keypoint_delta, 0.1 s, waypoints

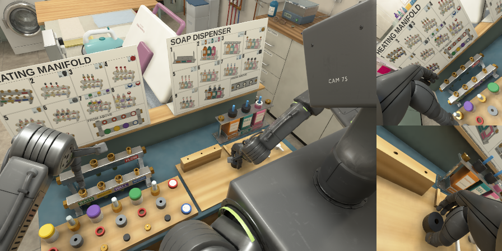R 198 759 590, 1 100 0, -12 0 99, 47, tips 13 10 104, 18 70 106, 4 69 106, -11 69 102, -23 71 92. L -253 462 335, 0 100 0, 46 0 -89, 81, tips 13 10 103, 18 -89 104, 3 -90 105, -11 -90 102, -24 -88 86. Base. Camera 794, 1 69 72, 100 -1 0

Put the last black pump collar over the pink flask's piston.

R500507500499501509501501493t500504500i500496500m500494500r500495500l499497500 L500500501500500500500500500 B500500500
